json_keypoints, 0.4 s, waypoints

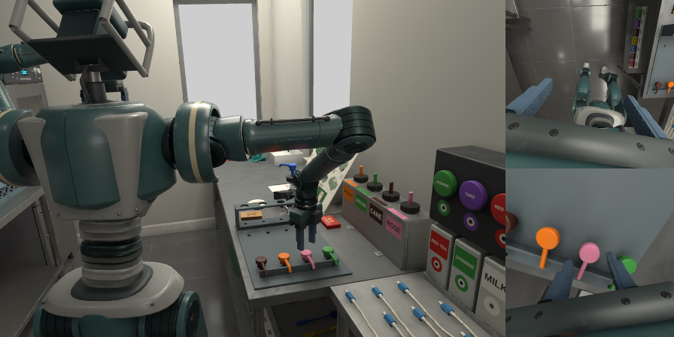R 275 -457 78, 0 0 -100, 77 -64 0, 50. L 322 144 487, 0 0 -100, 0 -100 0, 110. Base. Camera -654 -393 595, 96 9 -28, 8 -100 -5
{"right": {"points": [275.3, -457.1, 197.8, 248.2, -435.0, 77.8, 301.8, -479.8, 77.8]}, "left": {"points": [321.8, 144.3, 607.4, 321.7, 79.3, 487.4, 321.7, 209.3, 487.4]}, "base": [0.0, 0.0, 0.000]}

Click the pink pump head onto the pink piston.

{"right": {"points": [275.6, -457.5, 162.7, 248.2, -435.5, 42.8, 302.2, -479.9, 42.7]}, "left": {"points": [321.9, 144.1, 607.4, 321.9, 79.1, 487.4, 321.9, 209.1, 487.4]}, "base": [0.1, 0.0, 0.000]}
